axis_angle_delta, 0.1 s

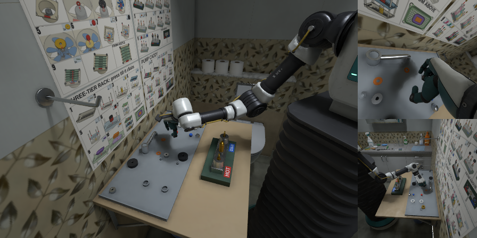R 423 -498 73, 0 0 -100, 6 -100 0, 24, tips 16 19 107, 16 74 108, 6 44 74, -10 40 66, -22 40 59. Base. Camera 678 188 638, -34 -76 -55, -90 43 -3

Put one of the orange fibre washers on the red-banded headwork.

position: 1.7 -2.9 -2.0; rotation: -0.03 0.00 -1.00 11.7; gripper: 2.1; thumb: 0.0 0.1 0.0; index: 0.0 -0.3 0.0; middle: 0.0 0.0 0.0; ring: 0.0 0.0 0.0; little: 0.0 0.0 0.0
base: 0.0 0.0 0.0
